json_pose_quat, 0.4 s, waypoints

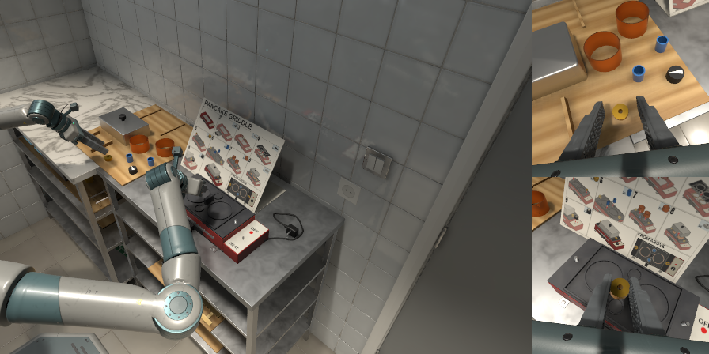R 694 -192 166, 64 31 -71, 44 -90 0, 27. L 620 337 83, 59 -15 -79, -24 -97 1, 51. Base. Camera 170 -940 981, 58 50 -65, 69 -72 5
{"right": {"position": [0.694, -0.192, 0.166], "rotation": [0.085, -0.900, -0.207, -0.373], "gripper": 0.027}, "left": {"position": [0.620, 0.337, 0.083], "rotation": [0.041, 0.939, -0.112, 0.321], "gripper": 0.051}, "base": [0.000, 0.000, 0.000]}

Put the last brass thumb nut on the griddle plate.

{"right": {"position": [0.720, -0.295, 0.163], "rotation": [0.048, -0.915, -0.124, -0.381], "gripper": 0.021}}
